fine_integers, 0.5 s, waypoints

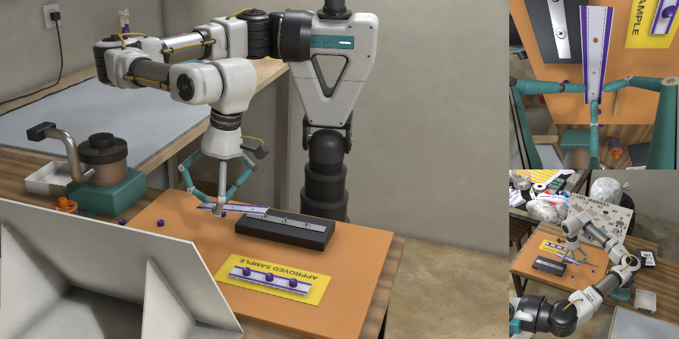R 522 -179 56, -2 -15 -99, 78 -62 8, 31, tips 0 -23 167, 20 13 168, -16 9 166. Camera 1480 133 628, -88 -21 -42, -23 97 0
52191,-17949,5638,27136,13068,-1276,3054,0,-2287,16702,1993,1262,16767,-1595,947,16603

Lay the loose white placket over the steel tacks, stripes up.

48446,-8140,4797,27060,13220,-1302,1663,0,-1906,16541,1686,898,16621,-1660,934,16574
